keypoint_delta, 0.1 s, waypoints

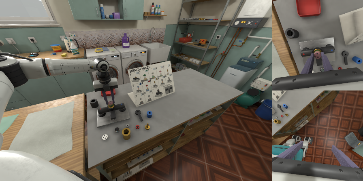R 391 127 -9, 0 100 0, 92 0 -38, 128. L -175 438 438, 0 100 0, 95 0 31, 31. Base. Head 22 38. Camera 558, 0 61 79, 100 0 0

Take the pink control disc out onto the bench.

R500500500 L501482499496500501504500503 B501500500 E499500
